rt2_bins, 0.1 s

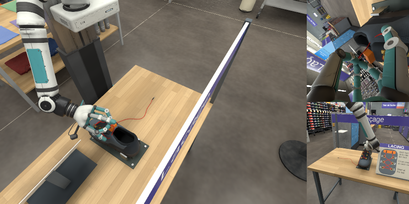R 653 -324 204, 81 44 -40, -49 87 -5, 1, tips 0 -8 133, 89 -29 145, 5 8 134, -7 6 133, -89 -29 145. Base. Camera 1029 -482 849, -39 46 -80, 76 65 0

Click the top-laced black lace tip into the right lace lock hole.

0 128 128 128 128 128 128 255 128 128 128 128 128 128 128 128 128 128 128 128 128 128 128 128 128 128
